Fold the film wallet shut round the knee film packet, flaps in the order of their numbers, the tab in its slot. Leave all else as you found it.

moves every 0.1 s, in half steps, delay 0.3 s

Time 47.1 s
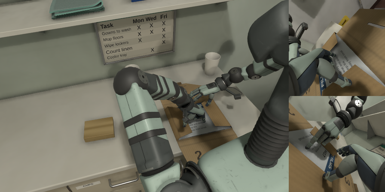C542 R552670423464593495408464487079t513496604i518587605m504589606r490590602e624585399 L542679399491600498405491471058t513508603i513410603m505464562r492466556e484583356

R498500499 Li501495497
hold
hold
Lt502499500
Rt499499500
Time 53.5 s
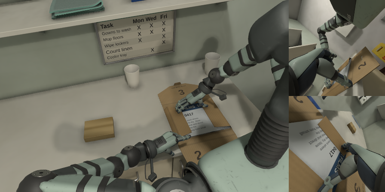C542 R544680421498600500402499479081t515468588i517610590m503612591r489611588e600579399 L521665362563571531436571469059t513511603i513415605m505464562r492466556e432612301

Rm499495503 L500500500
Rt502495494
Lt506497501i500495498m500500501
Lt529479501i502486494m500499515r500501507
Rm500495504 Lt548453490i506472484m498472540r498492529
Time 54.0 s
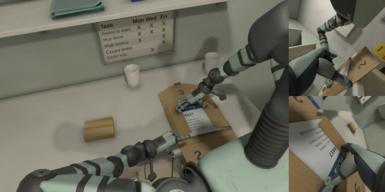C542 R544680421499600500402499479081t513468588i517610590m503612590r489611588e599579399 L521665362563571531436571469059t513511603i513415605m505464562r492466556e432612301

Lt543432473i508469479m498427534r495456544
Rm500494505 Lt511426461i507476480m499412505r493422524
Lt487446469i504488488m501436483r494423496
Li502497497m501481490r500461488
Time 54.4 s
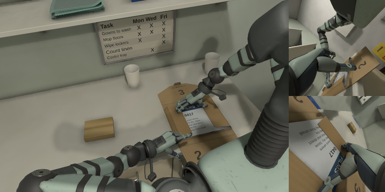C542 R544680421499600500402499479081t514468588i517610590m503612590r489611588e599579399 L521665362563571531436571469044t553481600i517397597m503451594r491465576e432612301

Lt490491495i500501501m501499499r501489493
Rt501495495 Lt495504504i495520515m500523513r501507505
Lt493517509i492549522m500560509r502540512
Lt485529509i494565515m501579480r505573493
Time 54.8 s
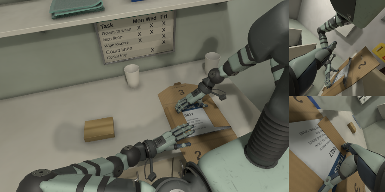C542 R544680421499600501402499479081t514468588i517610590m503612590r489611588e599579399 L521665362563571531436571469024t552416565i522383586m503376592r485386589e432612301

Rt502495495m499493505 Lt476536501i498550504m501558462r505568462
Lt478531495i500525498m502525466
Lt485520495i500509498m501506486r501509475
Lt493509497m500502494
